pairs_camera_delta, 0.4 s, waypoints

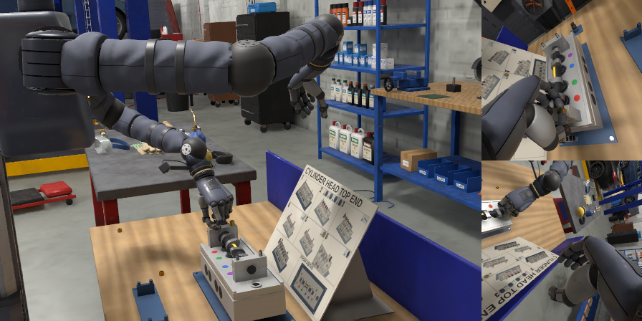R 172 -113 1358, 37 82 44, -66 -10 75, 44, tips 15 17 124, 21 76 126, 4 76 125, -12 77 122, -27 78 110. L -73 182 1518, 5 97 24, -56 -17 81, 2, tips 18 -34 106, 19 -58 108, 7 -44 67, -10 -40 59, -21 -41 54. Base. Camera 1452, -5 -97 -23

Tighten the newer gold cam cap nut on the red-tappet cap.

R: position x=+0 y=+0 z=+0 grip=-1 thumb thumb_x=+0 thumb_y=+0 thumb_z=+0 index index_x=+0 index_y=+1 index_z=+0 middle middle_x=+0 middle_y=+1 middle_z=+0 ring ring_x=+0 ring_y=-1 ring_z=+0 little little_x=+0 little_y=+0 little_z=+0 | L: position x=-1 y=+1 z=-3 rotation rx=+2.2 ry=+43.3 rz=+10.6 grip=-2 thumb thumb_x=+1 thumb_y=-9 thumb_z=-4 index index_x=+1 index_y=+9 index_z=-5 middle middle_x=+0 middle_y=-1 middle_z=-3 ring ring_x=+0 ring_y=-1 ring_z=-2 little little_x=+0 little_y=+0 little_z=-1 | base forward=+0 left=+0 turn_left=+0.0
